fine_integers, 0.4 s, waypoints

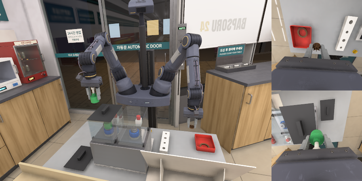R 539 -174 1119, 0 0 -100, 0 -100 0, 47. L 370 385 871, 0 0 -100, 0 -100 0, 28. Base. Camera 1234 289 1460, -89 -27 -37, -26 96 -7
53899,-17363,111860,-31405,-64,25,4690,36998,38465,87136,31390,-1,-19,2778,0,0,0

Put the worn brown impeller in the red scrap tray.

53891,-17332,111881,-31415,-62,28,3227,32333,46635,79194,31420,7,-12,1887,10,-1,1
